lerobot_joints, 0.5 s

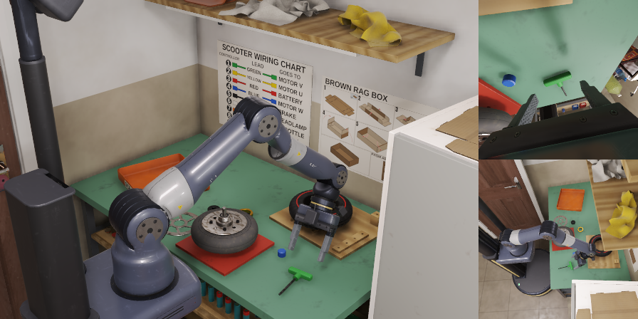R joints 12 67 60 -12 85 -14, 499 -142 65, -55 -10 -83, 12 -99 3, 86. Torso joints 552. Base. Camera -595 -1011 1060, 62 64 -45, 72 -70 -1
{"j1.pos": 12.1, "j2.pos": 67.0, "j3.pos": 60.0, "j4.pos": -12.2, "j5.pos": 85.2, "j6.pos": -14.0, "grip.pos": 78, "t1.pos": 552.1, "forward.pos": 0.0, "left.pos": 0.0, "turn_left.pos": 0.0}

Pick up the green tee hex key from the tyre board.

{"j1.pos": 11.6, "j2.pos": 70.8, "j3.pos": 55.3, "j4.pos": -12.9, "j5.pos": 89.9, "j6.pos": -16.3, "grip.pos": 78, "t1.pos": 552.1, "forward.pos": 0.2, "left.pos": 0.0, "turn_left.pos": 0.0}
